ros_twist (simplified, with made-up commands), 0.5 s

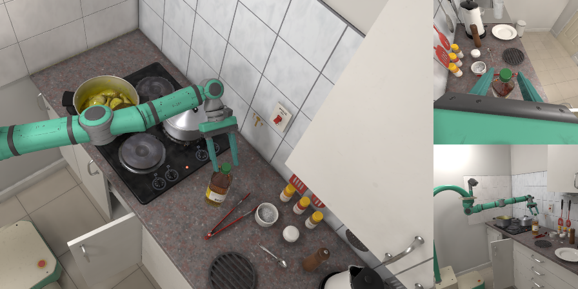R 739 -524 1177, -23 -73 -64, -95 31 0, 68. Camera 113 -887 2394, 45 31 -84, 74 -65 16

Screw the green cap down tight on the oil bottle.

twist: {linear: {x: 0.000, y: 0.000, z: -0.001}, angular: {x: -0.01, y: 0.00, z: 0.00}}
gripper: {position: 0.080}
